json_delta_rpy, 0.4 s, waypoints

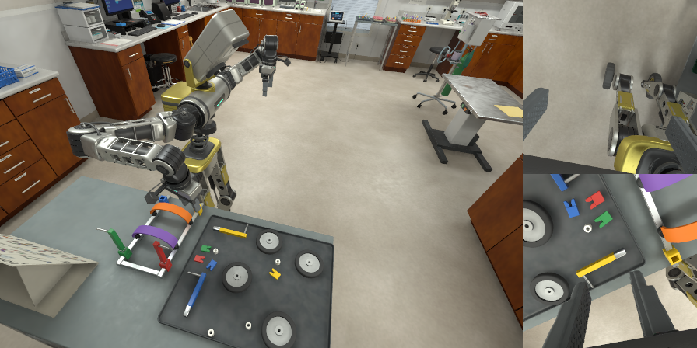R 199 -479 289, 4 16 -99, -96 27 0, 38. L 268 241 388, 0 0 -100, 0 -100 0, 110. Base. Camera 512 -910 883, -16 72 -67, 97 25 5

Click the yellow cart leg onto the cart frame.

{"right": {"position": {"x": 27.2, "y": 66.7, "z": -15.4}, "rotation": {"roll": 10.0, "pitch": -2.9, "yaw": 32.7}}, "left": {"position": {"x": -0.1, "y": -0.1, "z": 0.0}}, "base": {"forward": 0.2, "left": 0.0, "turn_left": 0.0}}
